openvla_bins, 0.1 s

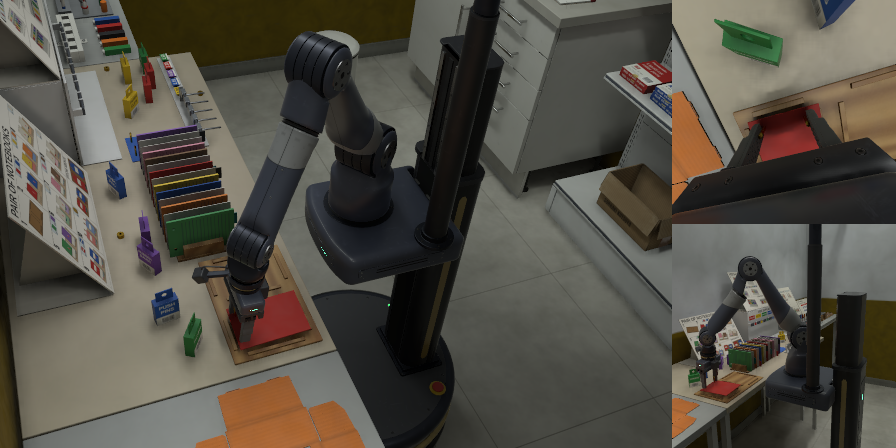R -193 196 1451, -18 71 68, -38 -69 62, 64. Base. Camera 1182, 7 -73 -68

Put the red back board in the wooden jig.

127 130 128 128 128 128 136 128 128 128
